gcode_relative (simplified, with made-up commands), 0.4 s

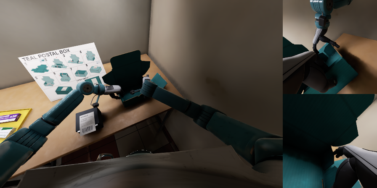R 545 -80 900, 21 -3 -98, 96 -16 21, 96, tips 15 -27 114, 20 121 115, 4 121 116. L 488 94 895, 10 -23 -97, -38 89 -25, 0, tips 16 -36 123, 16 -58 124, 7 -46 63. Base. Head -6 54. Camera 119 -8 1416, 59 -6 -81, -10 -99 0

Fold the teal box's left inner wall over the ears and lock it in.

T1 M100 (thumb) 1.1 -0.3 0.0
T2 G91 G1 X0.0 Y0.0 Z0.0 A0.0 B0.0 C0.0 S0.0
T2 M100 (index) -0.2 -5.0 0.9
